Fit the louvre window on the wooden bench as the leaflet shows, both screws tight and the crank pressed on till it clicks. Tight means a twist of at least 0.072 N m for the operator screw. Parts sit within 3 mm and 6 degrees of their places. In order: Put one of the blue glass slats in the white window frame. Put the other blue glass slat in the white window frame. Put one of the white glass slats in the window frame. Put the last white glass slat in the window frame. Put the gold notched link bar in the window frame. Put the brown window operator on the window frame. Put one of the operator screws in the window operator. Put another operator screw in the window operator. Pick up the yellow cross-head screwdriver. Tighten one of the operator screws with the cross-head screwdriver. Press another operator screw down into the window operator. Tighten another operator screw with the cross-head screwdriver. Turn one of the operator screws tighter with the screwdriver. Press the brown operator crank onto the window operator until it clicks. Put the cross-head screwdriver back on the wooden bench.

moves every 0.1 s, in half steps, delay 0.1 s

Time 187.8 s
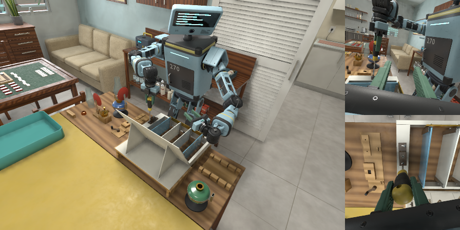C537 R474676511500600499582500443033e442629581 L536667480442492581581502558046e607662501

R502504500500610500500e500514500
R502504500500610500500
R502504500500610500500
R502504500500610500500
R500504500500608500500
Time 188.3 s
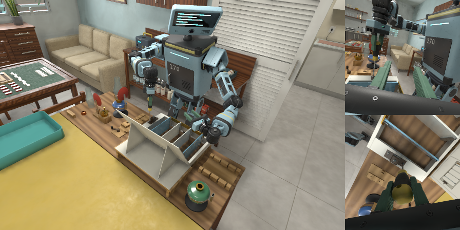C537 R474676510500600499505500400033e443630580 L536667480442492581581502558046e608662501

R500504500500610500500
R500504500500610500500
R500504498500608500500
R500504498500610500500
R500504498498612500500
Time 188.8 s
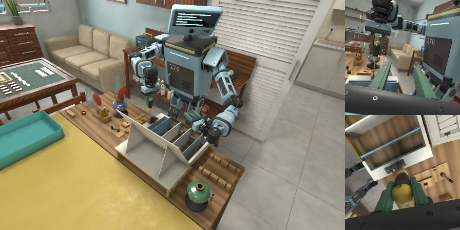C537 R474676510500600499418499443033e443631580 L536667480442492581581502558046e608662501

R500504500498610500500
R500504498498610500500
R500504498500610500500e504516499
R498504498500610498500
R498504500498610498500
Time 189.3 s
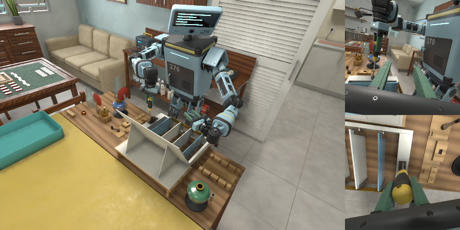C537 R474677510499600500414499551033e444634580 L536667480442492581581502558046e608662500

R498504500498610500500
R500504500498610500500
R498504500500610500500
R498504500500610500500
R498504500498610500500
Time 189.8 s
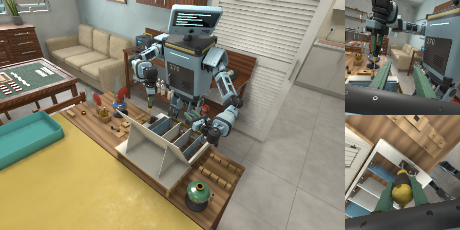C537 R474677510499600500498500600033e444636580 L536667480442492581581502558046e608662500

R500504500498604500500
R498504500500564500500
R500504498500522500500
hold
R500504500
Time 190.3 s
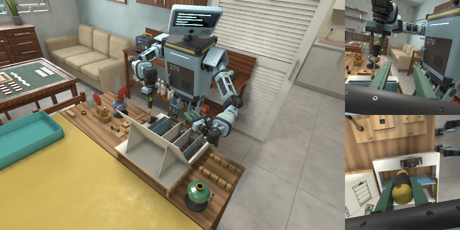C537 R474677510499600500554500584033e444637580 L536667480442492581581502558046e608662500

hold
R498502500
R498494500
R500486498500494500500
R500486498500456500500
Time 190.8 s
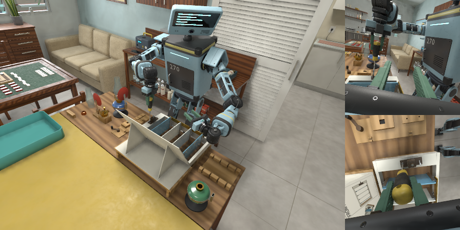C537 R473676510500600500554500584033e444636580 L536667480442492581581502558046e608662500

R500496500500414500500
R500502500500394500500
R500500498500392500500
R502498498500392500500
R502500500500394500500
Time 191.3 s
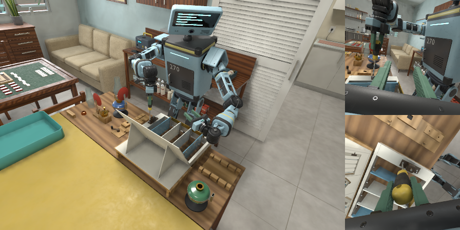C537 R473675510500600499483501599033e444634580 L536667480442492581581502558046e608662500

R502500500500392500500e502498500
R500500500500392500500
R502500500500390500500
R502502502502390502500
R502498500500392502500
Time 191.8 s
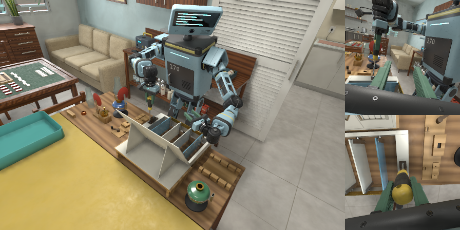C537 R474675510500600499407500537033e444633580 L536667480442492581581502558046e607662501

R500498500500392500500
R500500502502392500500
R500500502502392500500
R500500502500392500500
R500500502500390500500
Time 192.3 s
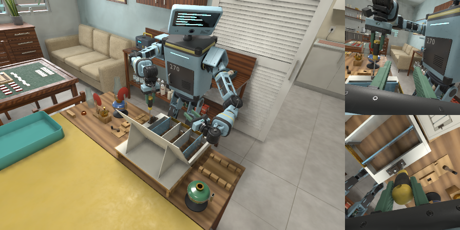C537 R474675510500600500420499440033e443630580 L536667480442492581581502558046e607662501

R500500502502392500500
R500500502502390500500
R500500500500392500500
R498500500500390500500
R498500502502392500500
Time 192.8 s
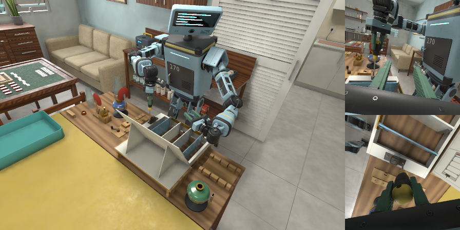C537 R474675510500600499510499400033e443629580 L536667480442492581581502558046e607662501

R498500502502392500500
R498498500500392500500
R498500500500398500500
R500506500500436500500
R500512500
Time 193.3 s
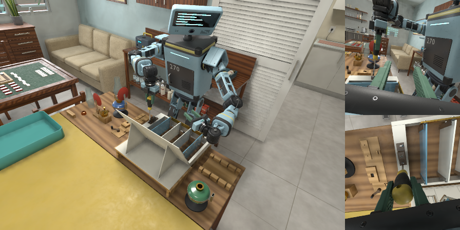C537 R474675511500600499589500454033e442628581 L536667480442492581581502558046e607662501

R500510500
R500508500500508500500
R500506500500544500500e504512497
R502506500500586500500
R502506500500606500500
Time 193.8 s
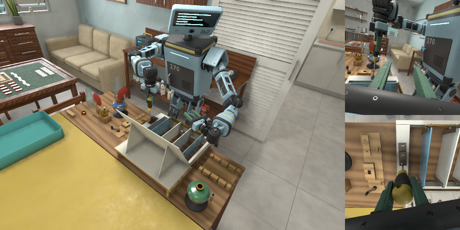C537 R474677511500600499583500444033e442630581 L536667480442492581581502558046e607662501

R502506500500610500500
R500504500500610500500
R500504500500610500500
R500504498500610500500
R502504498500612500500
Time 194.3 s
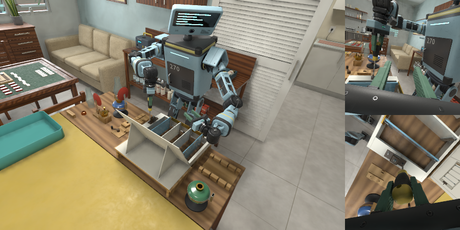C537 R474677511500600499506499400033e443630580 L536667480442492581581502558046e607662501

R502504500500612500500
R500504500500610500500
R500504498500610498500
R500504498500610500500
R500504498500610500500e502516500
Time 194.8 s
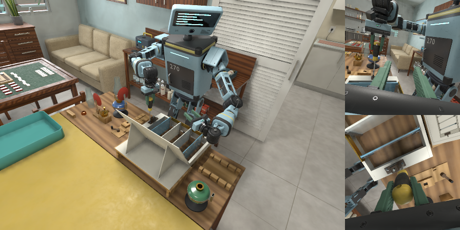C537 R474677510500600499418500443033e443631580 L536667480442492581581502558046e607662501

R500504500498610500500
R500504500498610500500
R498504498500612498500
R498504498500612498500
R500504500498610500500
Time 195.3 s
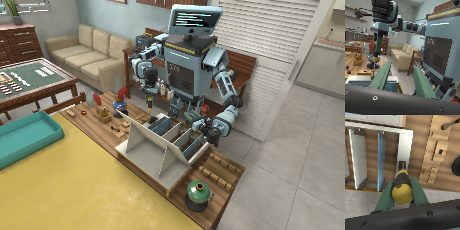C537 R474677510500600500409500542033e444634580 L536667480442492581581502558046e608662501

R500504500498610500500
R498504500498610500500
R498504498500610500500
R498504498500612500500
R500504500498612500500
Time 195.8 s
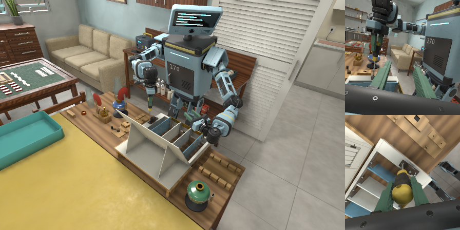C537 R474677510499600500487500599033e444636580 L536667480442492581581502558046e607662501

R500504502498604500500
R498504500498564500500e502516502
R498504498500524500500
hold
hold
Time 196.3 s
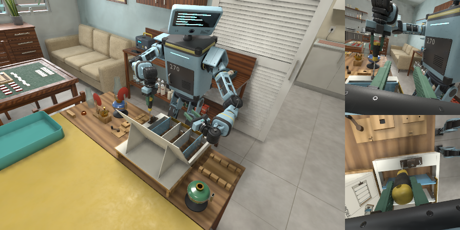C537 R473677510500600500555500584033e445639580 L536667480442492581581502558046e607662501

R500494500
R500486500498492500500
R500486498500454500500e494478501
R500496500502414500500e492470501
R500500500500396500500
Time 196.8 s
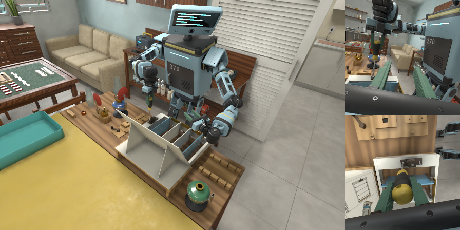C537 R474675510499600499542501591033e445636580 L536667480442492581581502558046e607662501

R500500498500394500500
R500500498500390500500
R502500500500390500500
R502500500500392500500
R502500500500392500500
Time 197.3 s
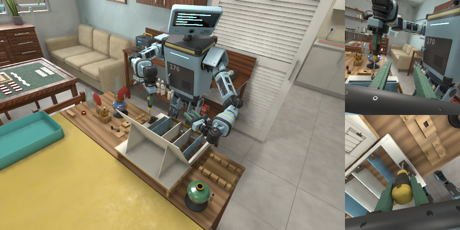C537 R474675510500600499438500578033e443632580 L536667480442492581581502558046e608662501

R502500500500392500500
R502500500500390500500
R500500500502390500500
R500500502502392500500
R502498502500392500500
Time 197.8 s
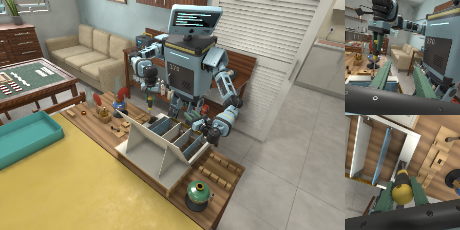C537 R474675510500600499400500497033e443630580 L536667480442492581581502558046e608662501

R502498502500392500500
R500500502500392500500
R500502502500390500500
R498500502500390500500
R500498500502390500500
